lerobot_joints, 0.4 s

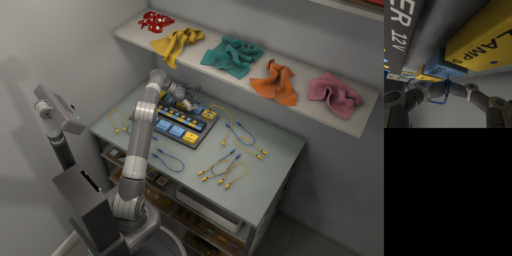R joints -33 48 11 66 -88 92 -14, 736 283 60, 52 -56 -64, 69 72 -7, 5, tips 0 -16 157, 30 126 156, 0 12 160, -30 122 159. Torso joints 533. Base. Camera -233 -691 1381, 46 48 -74, 73 -69 0
{"j1.pos": -33.3, "j2.pos": 47.6, "j3.pos": 11.4, "j4.pos": 65.5, "j5.pos": -88.4, "j6.pos": 92.0, "j7.pos": -13.9, "grip.pos": 3, "thumb_x.pos": 0.0, "thumb_y.pos": -16.4, "thumb_z.pos": 157.3, "index_x.pos": 30.3, "index_y.pos": 126.2, "index_z.pos": 155.5, "middle_x.pos": 0.0, "middle_y.pos": 11.9, "middle_z.pos": 160.2, "ring_x.pos": -30.3, "ring_y.pos": 122.0, "ring_z.pos": 159.5, "t1.pos": 532.9, "forward.pos": 0.0, "left.pos": 0.0, "turn_left.pos": 0.0}

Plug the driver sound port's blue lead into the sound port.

{"j1.pos": -33.5, "j2.pos": 47.7, "j3.pos": 11.3, "j4.pos": 65.5, "j5.pos": -88.4, "j6.pos": 92.2, "j7.pos": -13.8, "grip.pos": 0, "thumb_x.pos": 0.0, "thumb_y.pos": -11.5, "thumb_z.pos": 154.5, "index_x.pos": 30.3, "index_y.pos": 126.5, "index_z.pos": 154.9, "middle_x.pos": 0.0, "middle_y.pos": 3.3, "middle_z.pos": 155.3, "ring_x.pos": -30.3, "ring_y.pos": 122.0, "ring_z.pos": 159.7, "t1.pos": 532.8, "forward.pos": 0.0, "left.pos": 0.0, "turn_left.pos": 0.0}
